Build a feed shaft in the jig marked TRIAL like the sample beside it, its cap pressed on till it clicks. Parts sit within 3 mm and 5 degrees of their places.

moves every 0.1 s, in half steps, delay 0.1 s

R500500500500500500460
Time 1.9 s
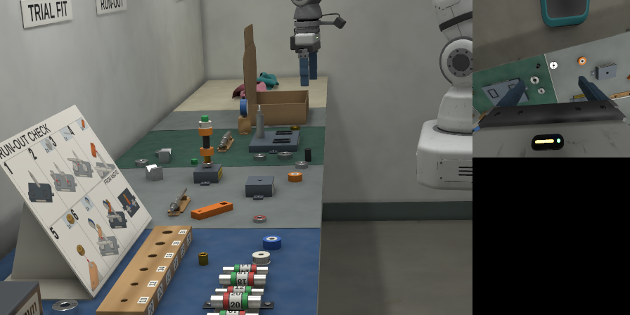C513 R546565745500600499472499404110e605451700

R492502491500494500460
R478506479502486501460
R459512462500476503460
R445518449500468503460
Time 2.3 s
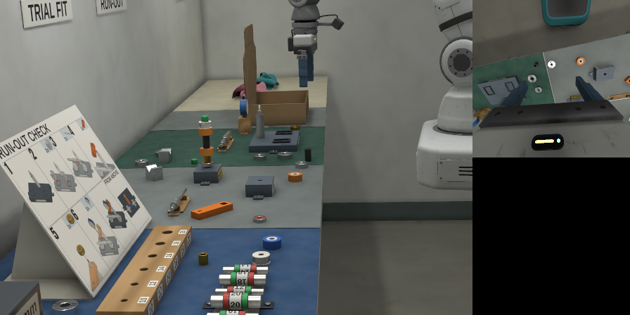C513 R544565743500600500478500402094e604451699

R434524441499462504460
R431526439499460504460
R431524439499460504463
R431524439501460506500
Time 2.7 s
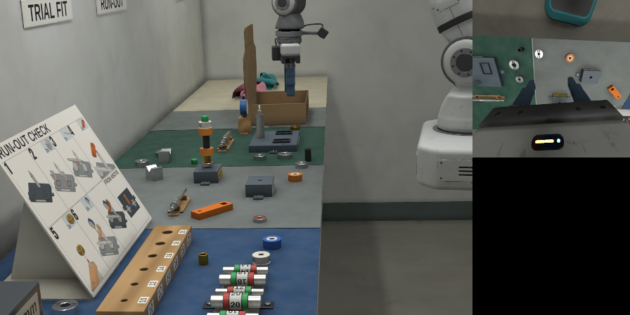C513 R531570731498600499504499400062e598453698

R432526437499458504500
R432526437498458506500
R432526437498460506500
R432524437498460506500
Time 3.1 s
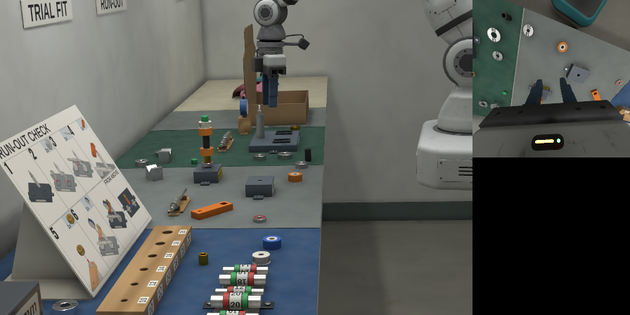C513 R517575719495600498532500405035e588457696

R432524437498460503500
R432526437498460503500
R432526437498460503500
R434526438496460505500
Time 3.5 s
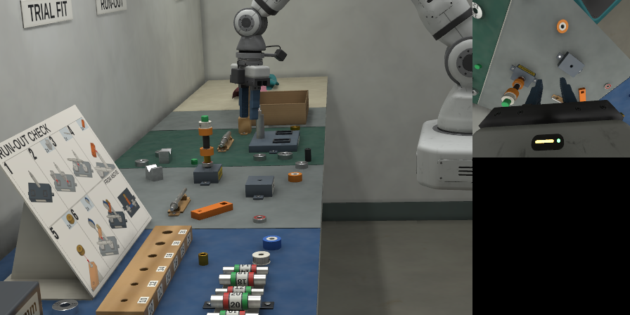C513 R503580707494600495557500418035e578462693

R434524438496460505500
R434526438496460505500
R432526437496458505500
R432526437498458503500
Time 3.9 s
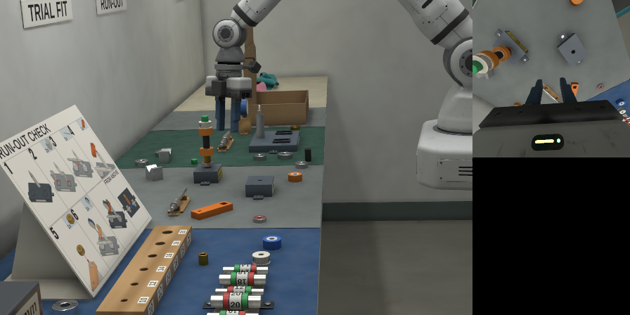C513 R490585695493599491577500437035e568469689

R433524440496460502500
R434526438496460502500
R435528440495460504500
R435530440496460502500
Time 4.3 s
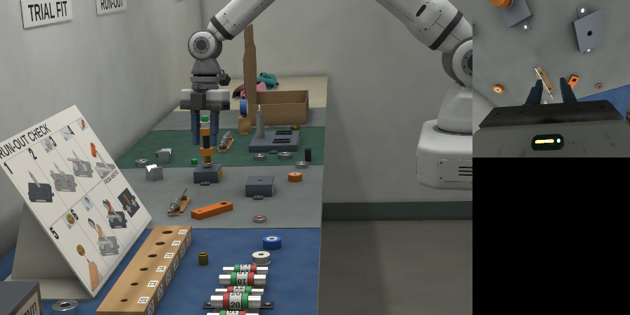C513 R476591682495599487592500461035e557479685

R442530444496464502500
R452532454496470502500
R468530469496478502500
R480528483499488502500
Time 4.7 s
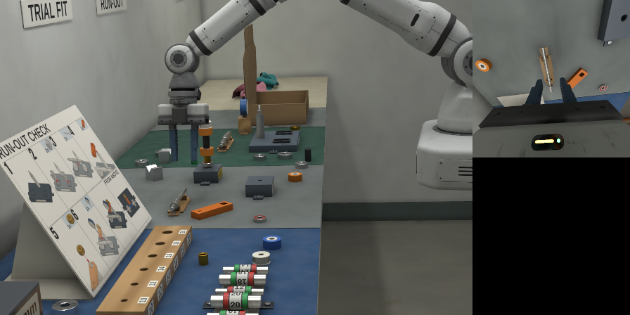C513 R465597672498599483599500484035e548491681

R492520494
hold
hold
hold
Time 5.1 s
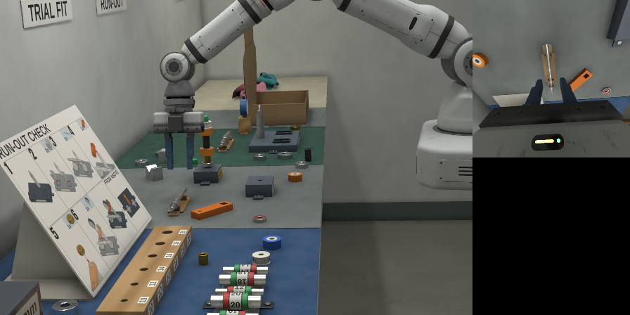C513 R464600671498598483599500487035e545496680

hold
R499510494493500500493
R497522490484500501500
R495538486476500502500
R493546482469500505500
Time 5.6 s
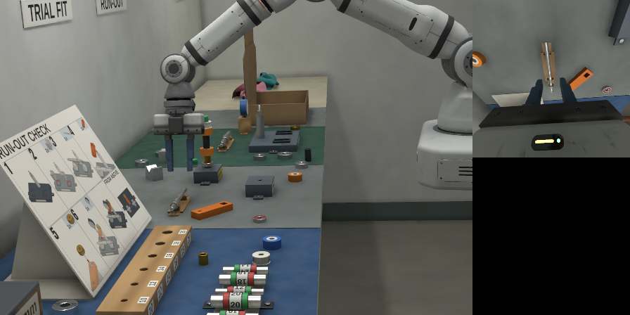C513 R463602670498598478599500487030e544497681

R494550481466500505500
R495548484469500505500
R497544490475500504500
R500536493480500503500
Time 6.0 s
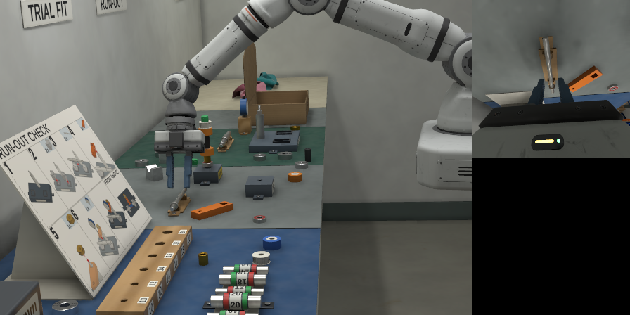C513 R462612667495591458599500487028e541505685

R500528497489500502500
R498522499
R498512499
hold
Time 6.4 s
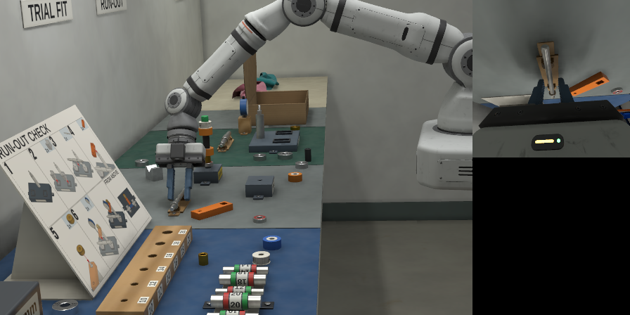C513 R462618666494587450599500487028e539510688

R503500500
hold
hold
hold
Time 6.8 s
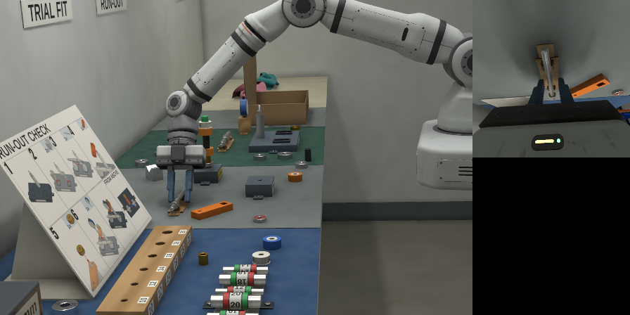C513 R462619666494587451599500487028e538511688

R500498500500500500472
hold
hold
R500500500
hold
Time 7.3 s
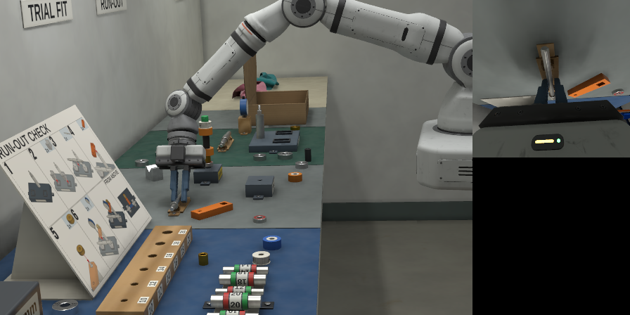C513 R462619666493587451599500487010e538511688

hold
R504490501
R508470503503500500500
R511458506511500498500
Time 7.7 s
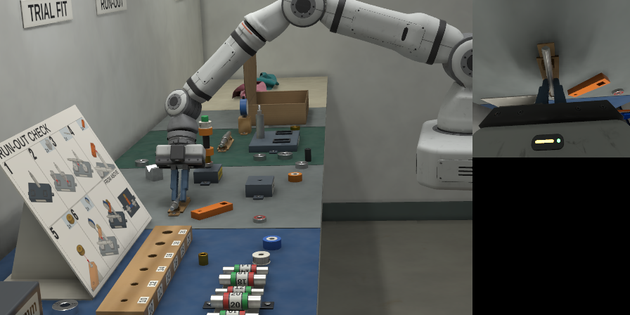C513 R462618666494587451599500487009e539510688

R511460508525500496500
R516470509535500496500
R516472512541500495500
R519472514541500495500
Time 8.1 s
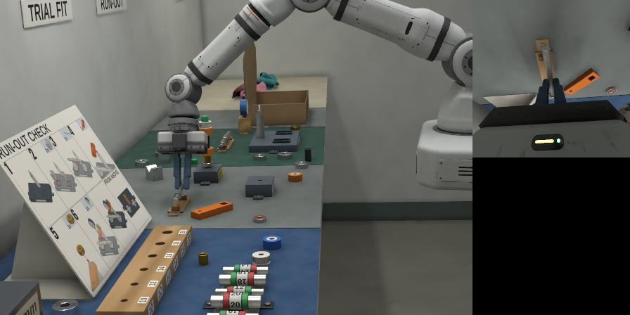C513 R465611668496594467599500487009e542502684

R519474514544500495500
R519476514541500495500
R520476513541500495500
R521478516542500494500
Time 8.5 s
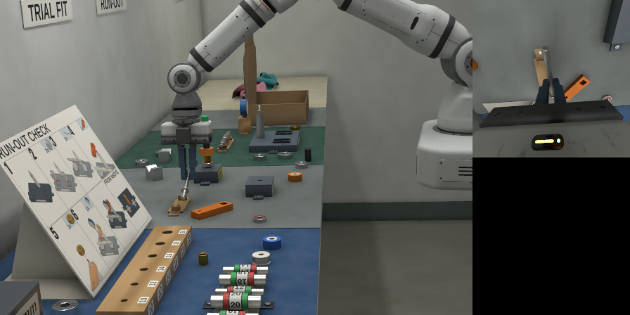C513 R469606670499600494599500487009e545495677

R522478514544500495500
R522478514542500494500
R524478515541500495500
R522478514541500495500
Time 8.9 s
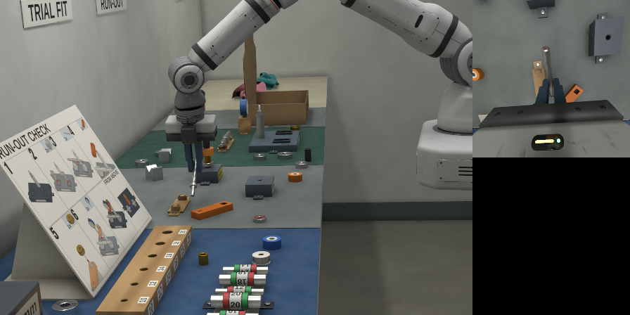C513 R473602673503597523599500488009e547493669

R523478512541500495500
R524476515542502494500
R524478515542502494500
R524478515541500495500
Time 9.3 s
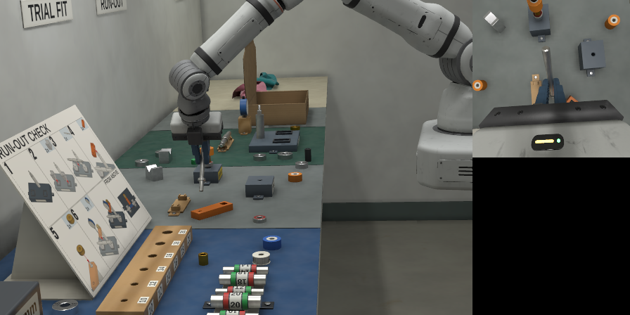C513 R477597676506587549599500487009e548493663

R525478513541500495500
R525478513541500495500
R524480515542500494500
R520482513539500494500
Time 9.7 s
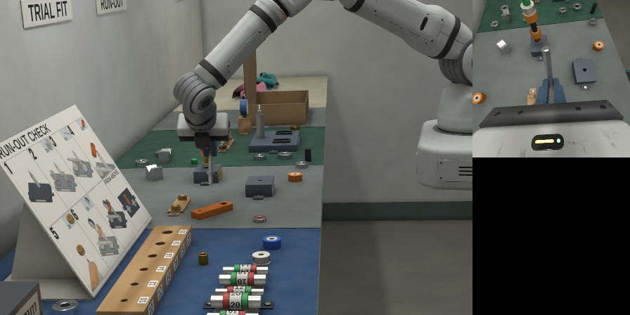C513 R482593679509569571599500487009e548495657

R519484512532502497500
R516486509524500498500
R514490508517500498500
R511494506511500498500
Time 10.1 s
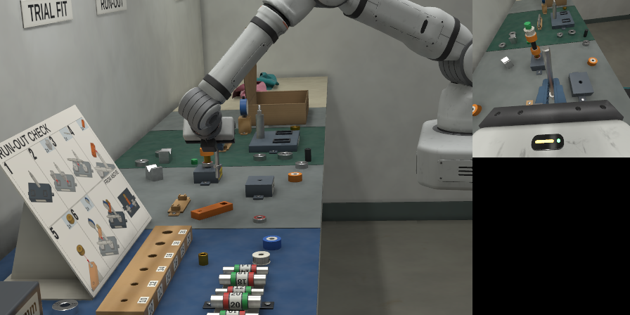C513 R486590682510553584599500488009e547499653

hold
hold
hold
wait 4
R523500509
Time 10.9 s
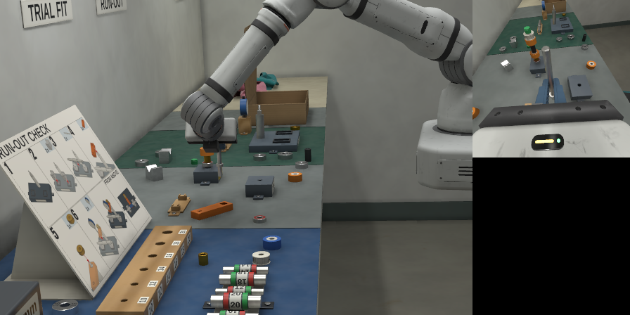C513 R487590682511550586599500487009e547500652

R550502520
R579502534
R593502539
R590508537
